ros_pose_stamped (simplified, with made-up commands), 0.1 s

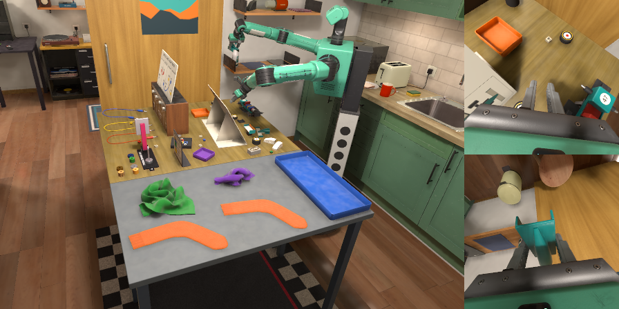R 782 -191 375, 33 -41 -85, 79 62 0, 49. L 652 171 109, 61 -19 -77, -31 -95 -1, 19. Base. Camera 35 2218 954, 24 -82 -51, -95 -31 6
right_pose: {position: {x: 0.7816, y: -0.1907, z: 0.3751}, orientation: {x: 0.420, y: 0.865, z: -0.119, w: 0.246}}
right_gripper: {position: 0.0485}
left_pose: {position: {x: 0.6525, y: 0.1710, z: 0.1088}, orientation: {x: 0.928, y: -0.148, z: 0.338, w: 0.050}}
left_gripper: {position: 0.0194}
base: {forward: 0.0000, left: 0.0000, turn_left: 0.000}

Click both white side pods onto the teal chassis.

right_pose: {position: {x: 0.7815, y: -0.1906, z: 0.3752}, orientation: {x: 0.420, y: 0.866, z: -0.119, w: 0.246}}
right_gripper: {position: 0.0387}
left_pose: {position: {x: 0.6524, y: 0.1710, z: 0.1089}, orientation: {x: 0.928, y: -0.148, z: 0.338, w: 0.050}}
base: {forward: -0.0001, left: -0.0184, turn_left: 0.066}
